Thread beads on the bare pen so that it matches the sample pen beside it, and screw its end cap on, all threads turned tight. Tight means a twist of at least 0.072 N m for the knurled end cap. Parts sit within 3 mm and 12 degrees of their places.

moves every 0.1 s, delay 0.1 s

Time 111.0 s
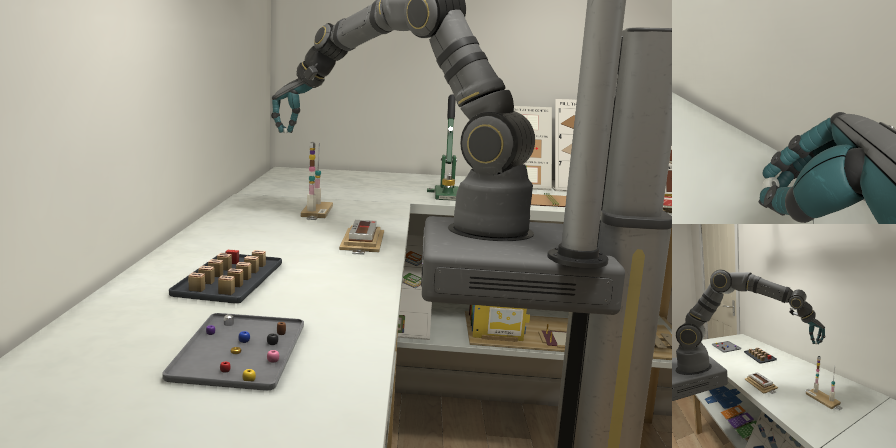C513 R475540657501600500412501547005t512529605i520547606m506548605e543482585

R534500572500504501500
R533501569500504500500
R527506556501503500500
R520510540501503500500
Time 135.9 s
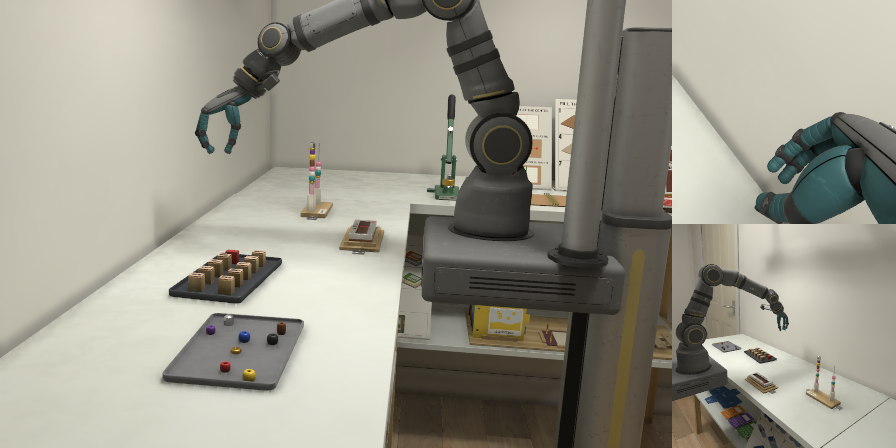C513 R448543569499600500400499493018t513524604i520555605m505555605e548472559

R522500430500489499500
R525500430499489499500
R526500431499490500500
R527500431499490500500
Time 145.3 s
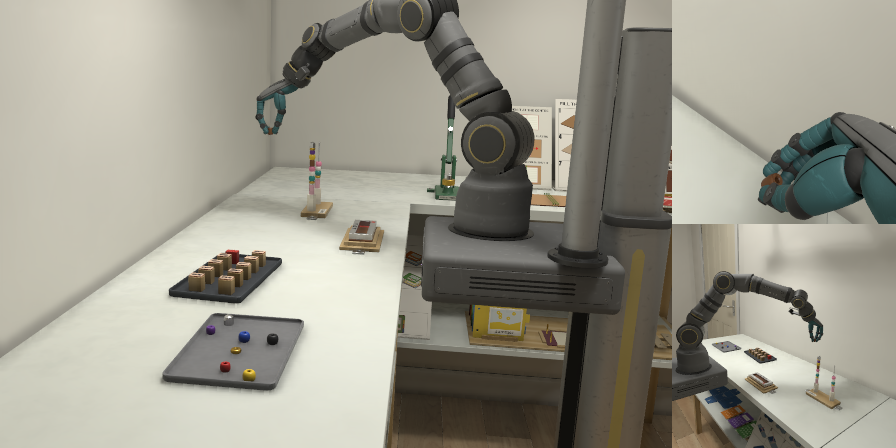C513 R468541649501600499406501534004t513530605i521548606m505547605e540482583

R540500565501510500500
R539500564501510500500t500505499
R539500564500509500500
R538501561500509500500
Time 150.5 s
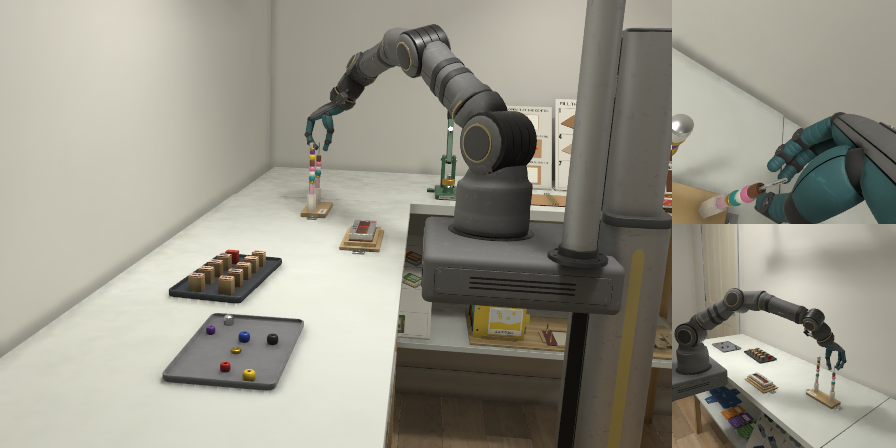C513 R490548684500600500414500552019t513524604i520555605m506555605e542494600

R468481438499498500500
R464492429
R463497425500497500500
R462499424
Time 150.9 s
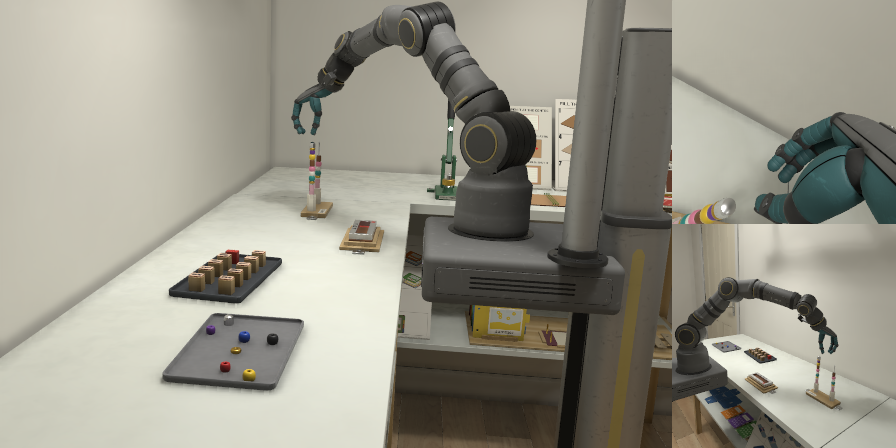C513 R479543663500600500414500550019t513523605i520555605m506556605e541483586

R461500424500497500500
R461500424499497500500
R461499425499497500500
R462499425499497500500
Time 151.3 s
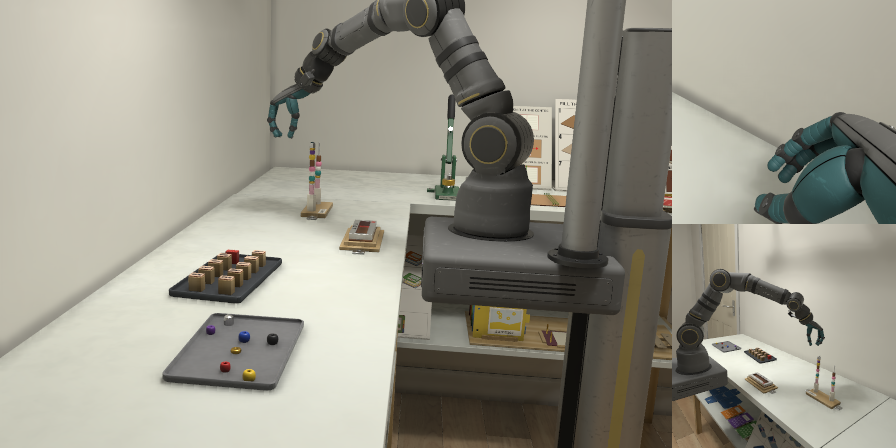C513 R467543639500600500412500547019t513523605i520555605m506556605e543477573

R462499425
R463499424500497500500
R465500423
R467500422500497500500
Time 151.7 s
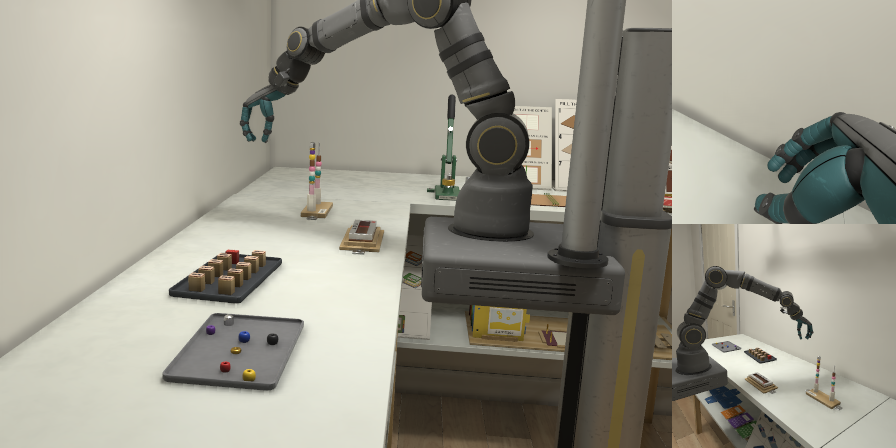C513 R457543618500600500411500545019t513523605i520555605m506556605e543475564

R470500422
R472499421499497500500e496501471
R475499420
R478499418499497500500
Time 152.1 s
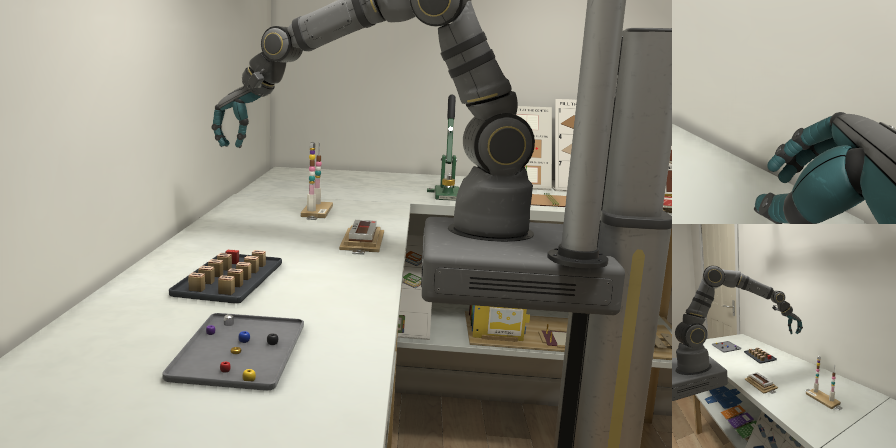C513 R447543593500600500410500543019t513523605i520555605m506556605e542475555

R483499418
R487499417500497500500
R492500417500497500500
R496500416500497500500
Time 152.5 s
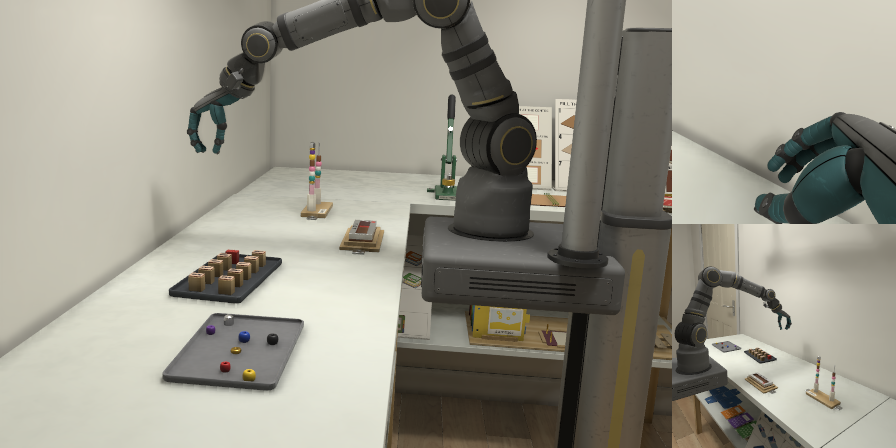C513 R442543567500600500409500540019t513523605i520555605m506556605e542476546

R501499416500497500500
R507499417500497500500
R513500418500497500500
R519500419499497500500
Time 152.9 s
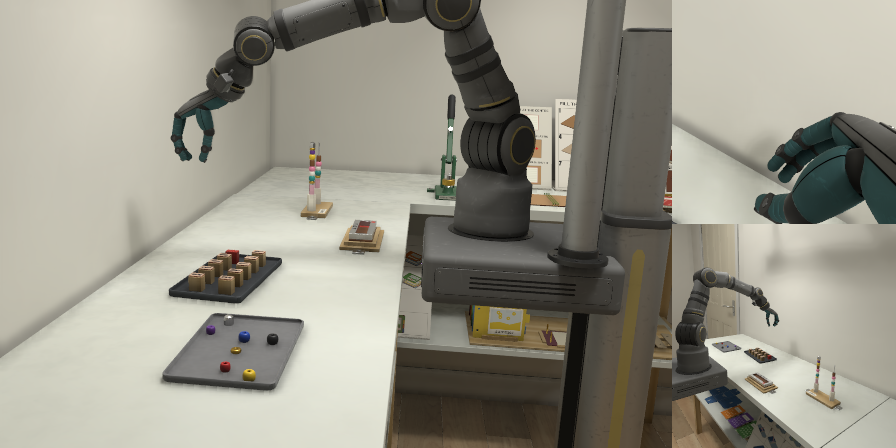C513 R443543537500600500407500537019t513523605i520555605m506556605e544477538

R523499420499497500500
R526499421499497500500
R528499421500497500500
R529500421500497500500
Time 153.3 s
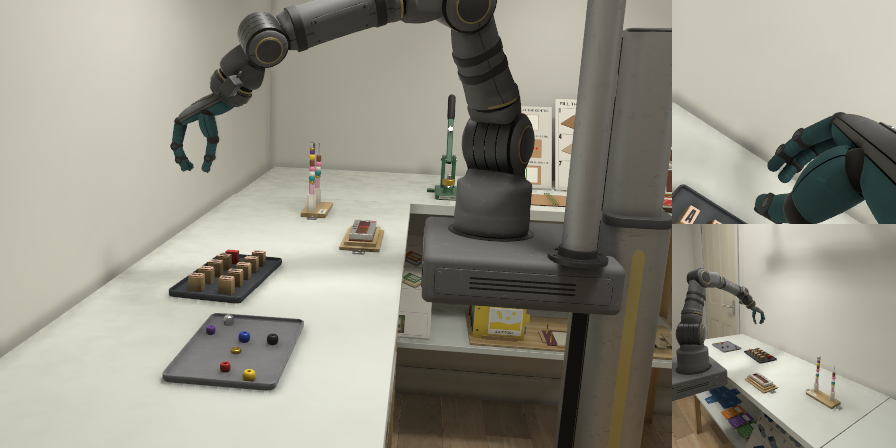C513 R449542514500600500406500534019t513523605i520555605m506556605e548478531

R529501422500497500500
R529505422
R528512424500498500500
R528521425500497500500
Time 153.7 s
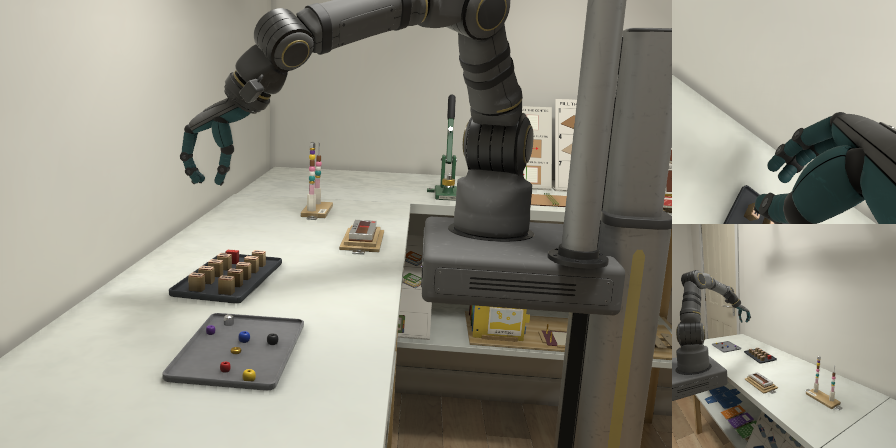C513 R459543489500600500405500532019t513523605i520555605m506556605e550482523

R526531429500497500500e503529463
R525539432500497500500
R524545434499497500500
R524548436499497500500
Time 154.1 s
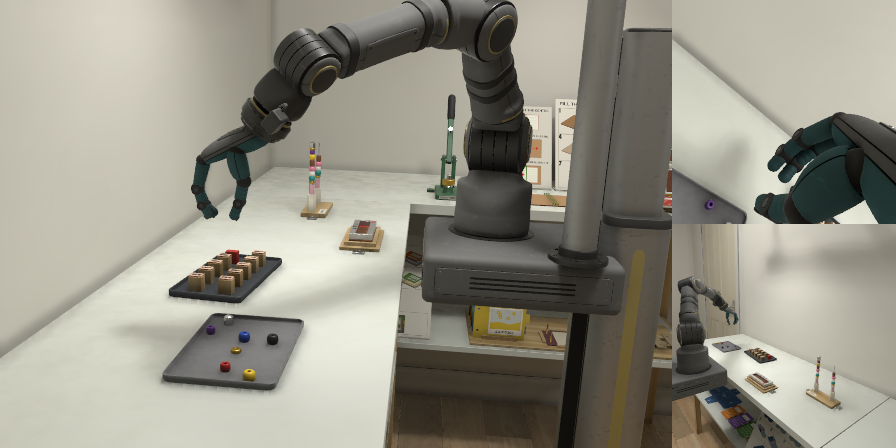C513 R467553466500600500404500529019t513523605i520555605m506556605e551492511

R523549438499497500500
R522549441
R518546451499498500500
R513541466
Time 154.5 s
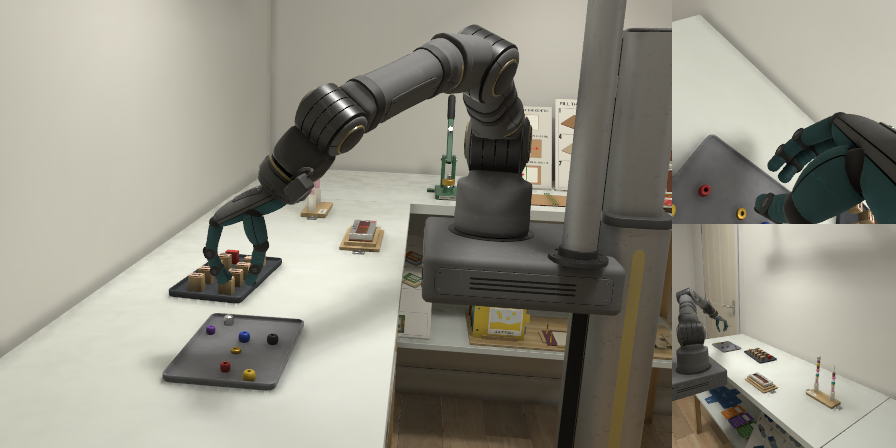C513 R475570444500600500404500526019t513523605i520555605m506556605e549508501

R507531481
hold
R501508497
hold
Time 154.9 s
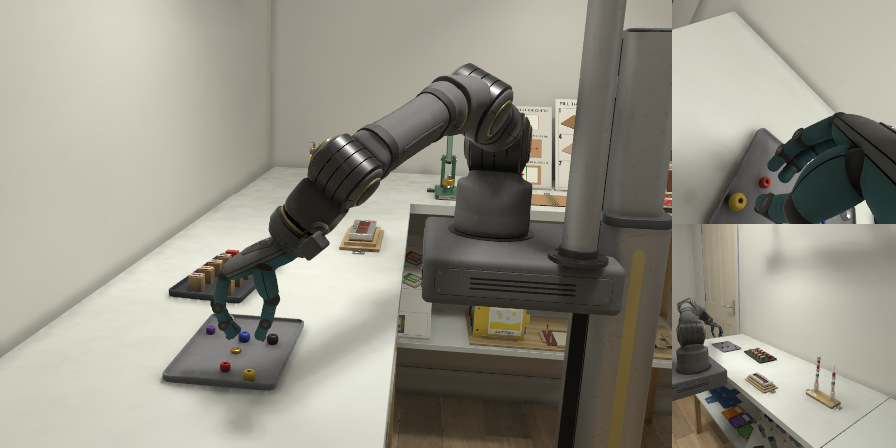C513 R477578439500600500403500526019t513523605i520555605m506556605e548515498

hold
hold
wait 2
R500499502
hold
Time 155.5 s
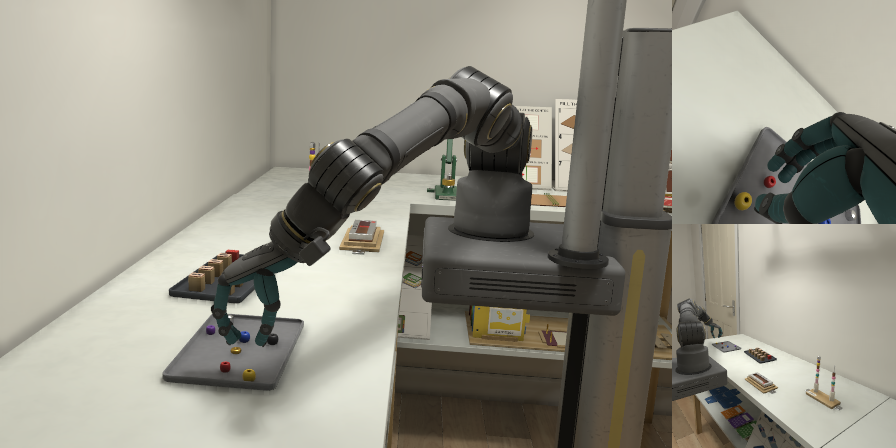C513 R477579439500600499403500526019t513523605i520555605m506556605e548515498

R500499502
hold
hold
R501507502
R502515502501500500500
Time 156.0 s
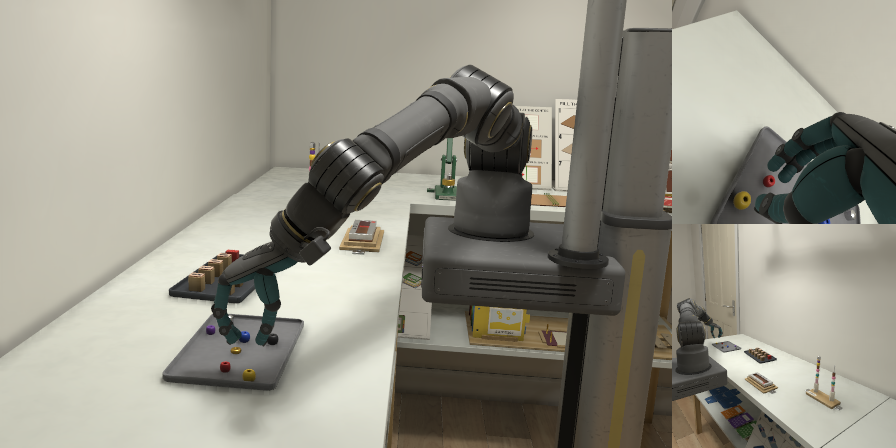C513 R477579439500600499403500526019t513523605i520555605m506556605e548515498

R502523502
R502526502
R501524501
R501519501
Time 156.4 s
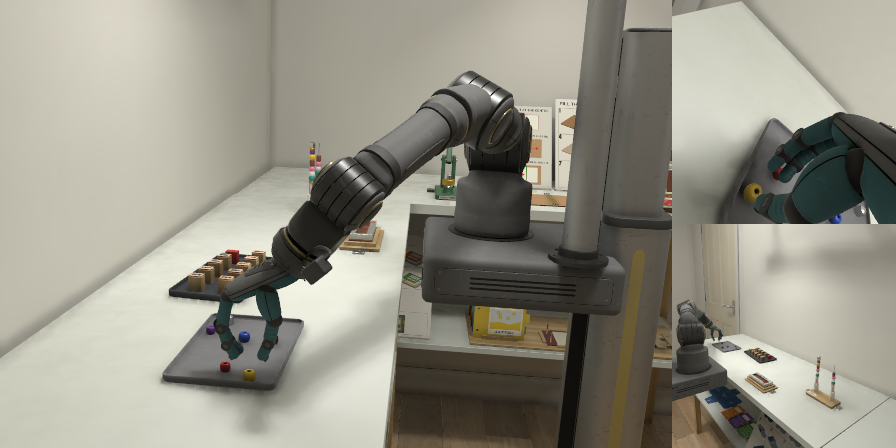C513 R478586440500600500403500526019t513523605i520555605m506556605e548518497

R500512501
hold
hold
Rt500504500i500498500m500497500
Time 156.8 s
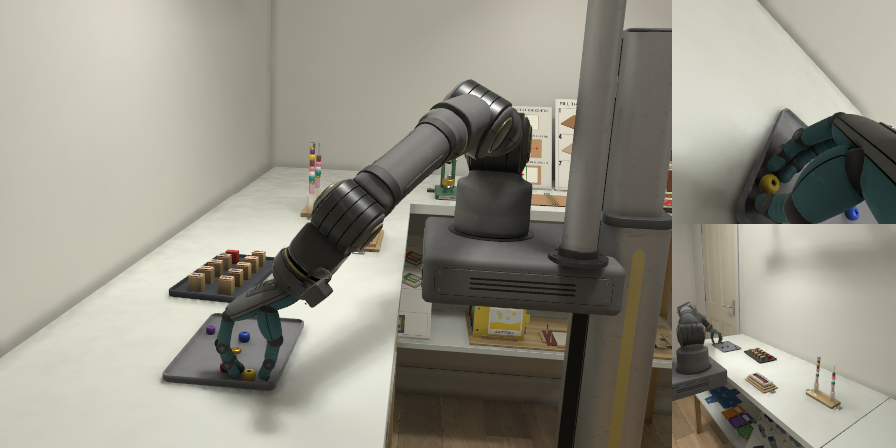C513 R478590440500600500403500526019t513523605i520555605m506556605e548520497

Rt500506500i500496500m500494500
Rt500506500i500496500
Rt500506500i500496500m500494500
Rt500505500i500495500m500494500
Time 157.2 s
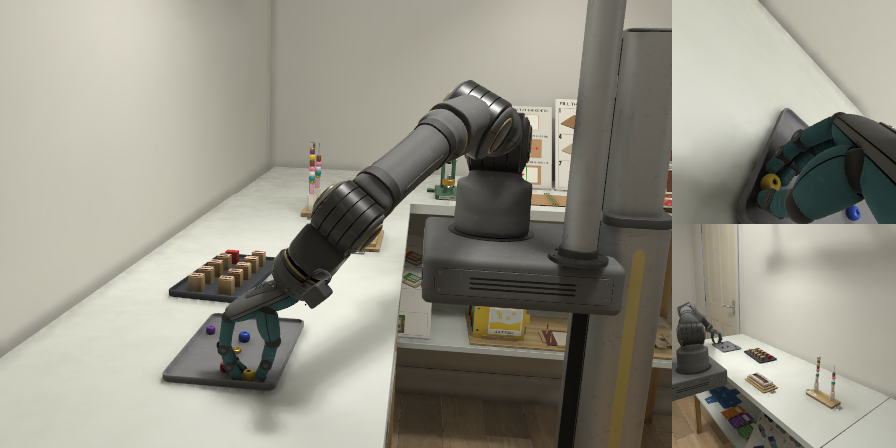C513 R478590440500600500403500526010t513528605i520552605m506551606e548520497

Rt500502499i499500500m500499499
Rt500504498i499499499m500499498
R500500501
hold
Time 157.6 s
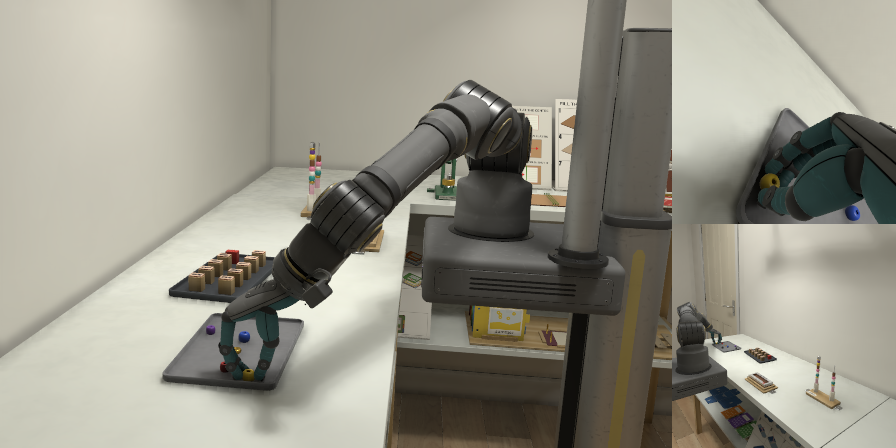C513 R478590440500600500403500526009t513529605i520552605m506550605e548520497

hold
R500495501
R500488501
R499477502
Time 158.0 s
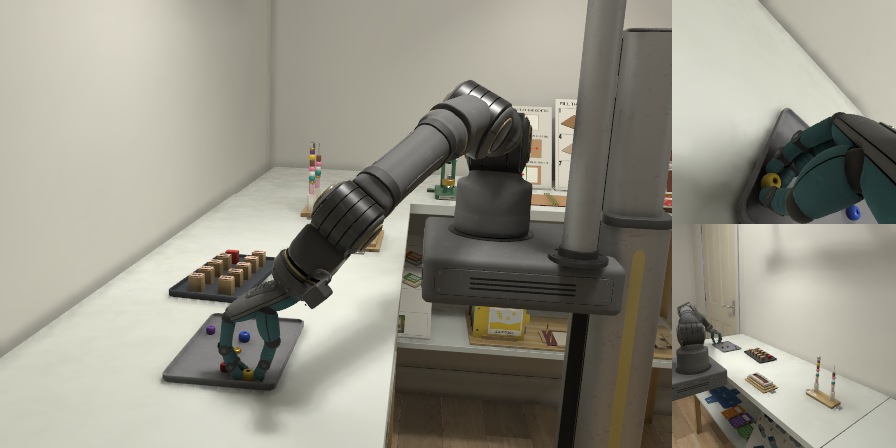C513 R478589440500600500403500526009t512529604i520552605m506550605e548519497

R498466505
R495454515
R491446526500501500500
R486441539
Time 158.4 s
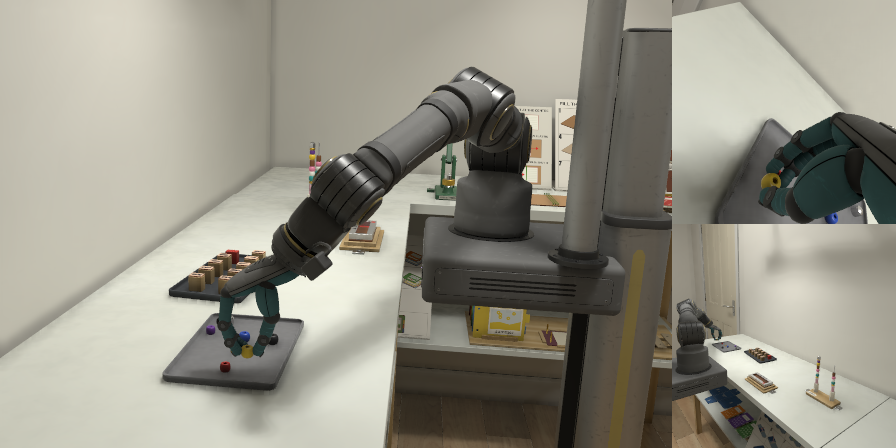C513 R477578442500600500403500525009t512529604i520552605m506550605e549510500

R483441548500502500500
R481441554500503499500
R480442557
R479445559501503499500
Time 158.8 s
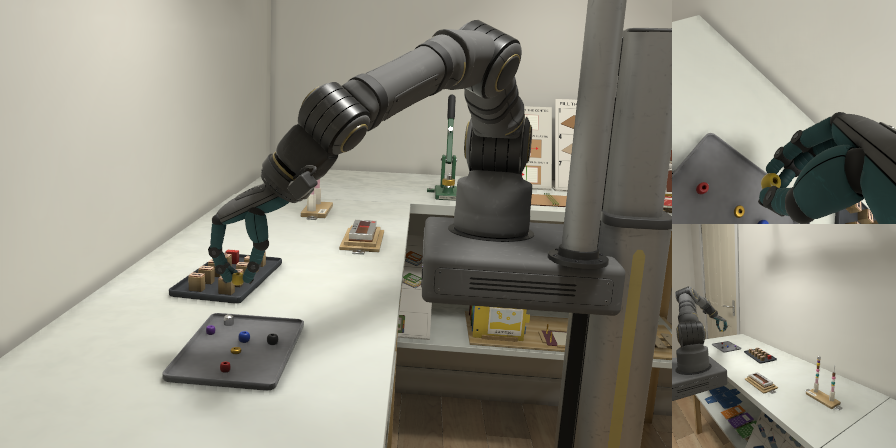C513 R472560456500600500404500527009t512529604i520552605m506550605e551494509

R478449562501503500500
R476458567500503500500
R475467571500503500500
R473478575500503500500
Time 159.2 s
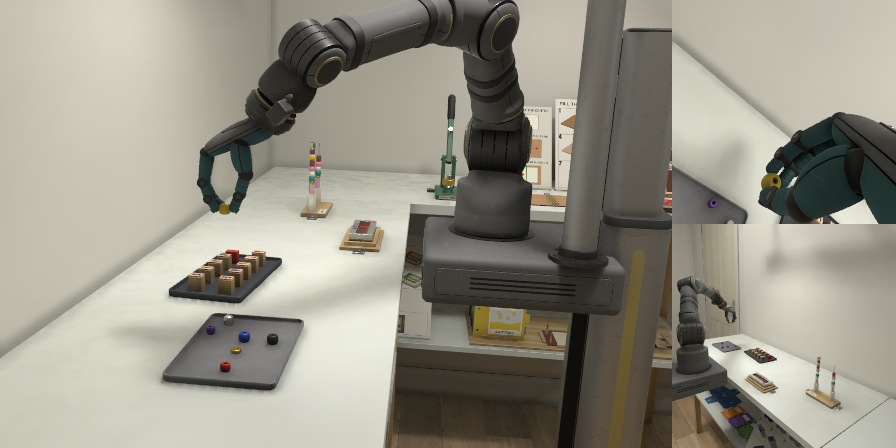C513 R463543478500600500405500530009t512529604i520552605m506550605e551483520

R473487577
R472494579500503500500
R472498579
R472499579500503500500
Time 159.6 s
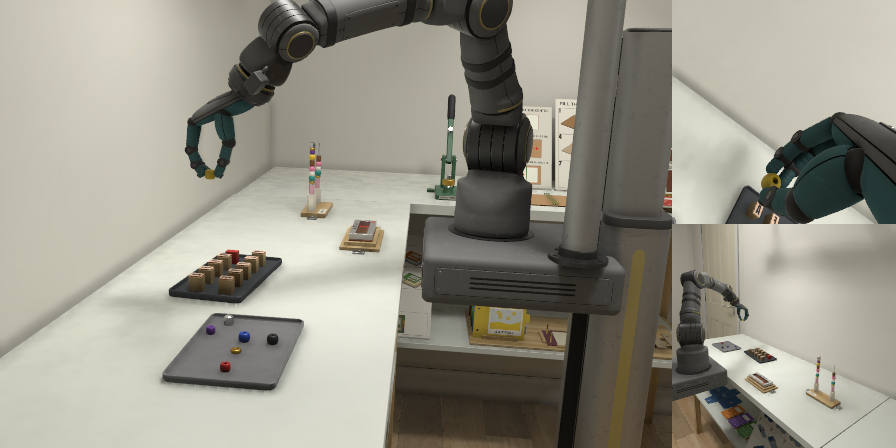C513 R456540499500600500406500533009t512529604i520552605m506550605e550478530

R472500579
R473500580501503500500
R476499580500503500500
R480499582500503500500
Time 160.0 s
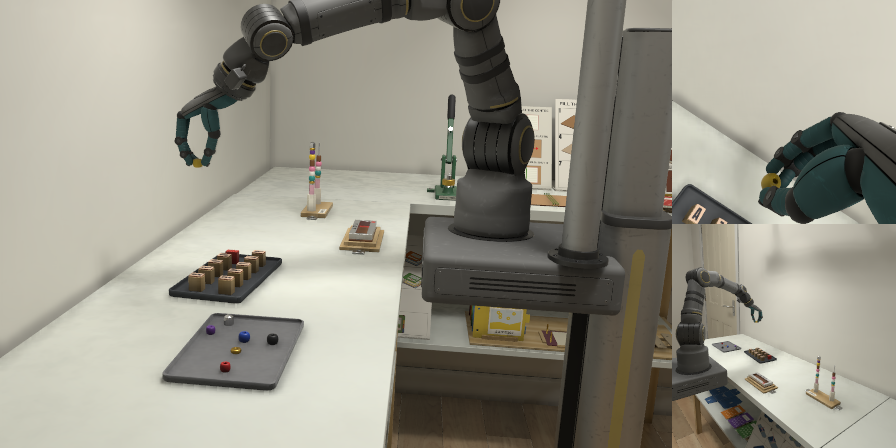C513 R447540524500600500406500535009t512529604i520552605m506550605e546477537

R485500583500503500500
R490500584500503500500
R495499583500503501500
R501499583500503501500
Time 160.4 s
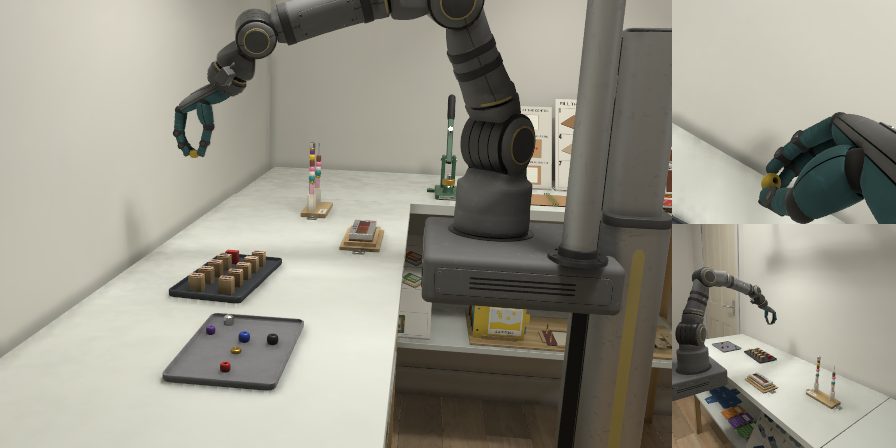C513 R442540550501600500408501538009t512529604i520552605m506550605e543476544

R505499583
R510500583501503500500
R514499583501503500500
R518500582
